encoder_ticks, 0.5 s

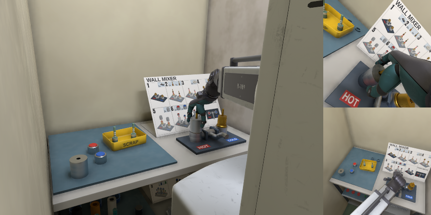R joints 22 84 41 21 -52 -37, 638 -163 101, -1 -1 -100, 99 12 -1, 68, tips 15 6 122, 24 89 123, 7 89 123, -9 31 78, -18 32 70. Torso joints 699. Base. Camera -147 353 433, 88 -39 -28, -40 -92 2
2293,3001,41,2282,1451,1632,68,15,6,122,24,89,123,7,89,123,-9,31,78,-18,32,70,699,0,0,2048

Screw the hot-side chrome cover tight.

2347,3010,128,2474,1110,1029,57,15,11,122,24,82,123,7,81,123,-9,31,78,-18,32,71,699,0,0,2048
